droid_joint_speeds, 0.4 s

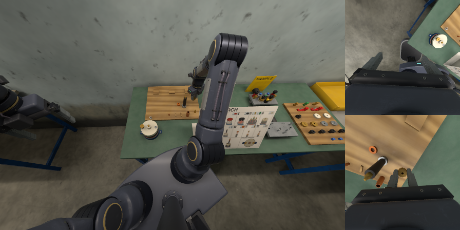R joints 20 34 -20 96 -8 40 -32, 414 -461 101, 0 -1 -100, 4 -100 1, 24. L joints -14 4 1 92 -19 89 16, 384 225 409, 0 0 -100, 0 -100 0, 110. Torso joints 587. Base. Head -32 59. Camera 30 -36 766, 44 -27 -86, -52 -85 0

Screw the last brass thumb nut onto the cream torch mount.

[0.03, -0.27, 0.29, 0.48, -0.42, -0.16, -1.01, 0.89, 0.00, 0.00, 0.00, 0.00, 0.00, 0.00, 0.00, 0.00, 0.000, 0.000, 0.000, 0.000, 0.00, 0.00]
